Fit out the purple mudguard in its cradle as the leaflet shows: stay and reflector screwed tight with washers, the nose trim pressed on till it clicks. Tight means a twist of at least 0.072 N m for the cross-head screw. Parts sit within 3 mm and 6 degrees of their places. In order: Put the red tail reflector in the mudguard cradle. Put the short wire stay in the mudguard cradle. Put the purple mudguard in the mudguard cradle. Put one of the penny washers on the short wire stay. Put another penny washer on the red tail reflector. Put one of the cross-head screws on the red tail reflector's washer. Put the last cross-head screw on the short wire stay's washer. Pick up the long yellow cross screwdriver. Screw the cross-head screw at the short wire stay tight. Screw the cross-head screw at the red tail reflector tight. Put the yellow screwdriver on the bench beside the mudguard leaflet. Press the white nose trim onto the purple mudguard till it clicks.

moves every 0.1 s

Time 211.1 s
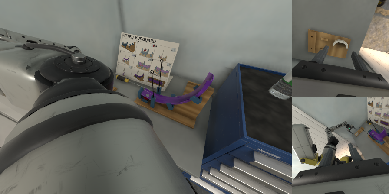C548 R570508280409522534540563566051e601516195 L425610357511599494452500412074e404515302 E560548

R501500499 L501519500e499511504
L501510500e499507501
R500500499
hold
hold
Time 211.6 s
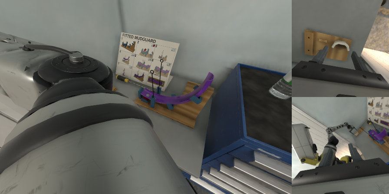C548 R570508280409522534540563566051e601516195 L425614357511599494452500412074e404518303 E560548

hold
L500506499
L501514498
L501520499
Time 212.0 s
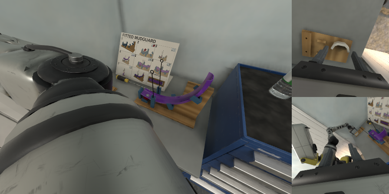C548 R570508280409522534540563566051e601516195 L425618357511599494452500412074e404519304 E560548

L501521499
L501517499
L501512500
L500506500
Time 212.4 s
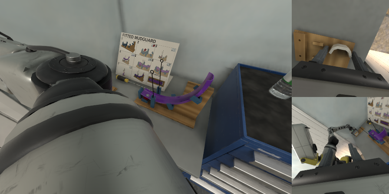C548 R570508280409522534540563566051e601516195 L425624357510599494452500412074e405522308 E560548

hold
L500500500
L500500500500500499460
L500500500500500499460
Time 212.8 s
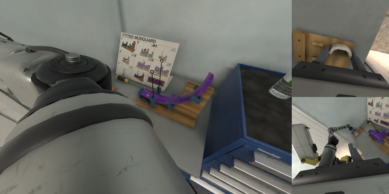C548 R570508280409522534540563566051e601516195 L425625357511599494453500412064e404522308 E560548

L500500500500500500490
L500500500500500500490
L500500500500500500490
L500500500
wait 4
L500493500
L500484500
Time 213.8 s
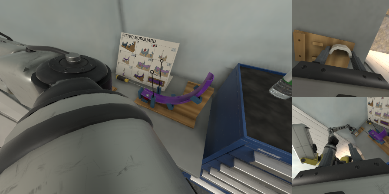C548 R570508280409522534540563566051e601516194 L425623357511599494452500412064e404522307 E560548

L499473500e497489488
L498464501e497486485
L499456501e498481483
L503451503e500480485
